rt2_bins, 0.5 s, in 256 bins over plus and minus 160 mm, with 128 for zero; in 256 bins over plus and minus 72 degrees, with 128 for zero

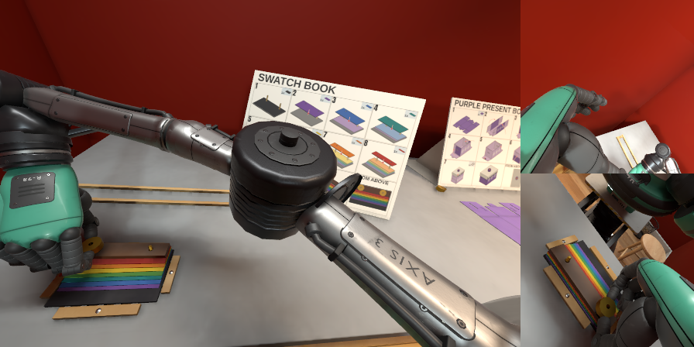R 468 133 26, 0 0 -100, -98 -18 0, 12, tips 17 25 106, 18 62 108, 7 43 74, -10 40 66, -21 39 59. L 238 329 386, 80 -49 -36, -48 -87 10, 96, tips 15 12 123, 21 -106 124, 4 -106 125, -13 -107 122, -28 -104 102. Base. Head -20 14. Camera 257 -32 307, 75 -33 -57, -32 -94 13

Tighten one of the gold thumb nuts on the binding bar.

0 129 128 127 128 128 104 255 129 133 127 129 126 126 128 128 126 128 128 126 128 129 127 128 128 128 128 128 128 0 128 128 128 128 128 128 128 128 128 128 128 128 128 128 128 128 128 128 128 128
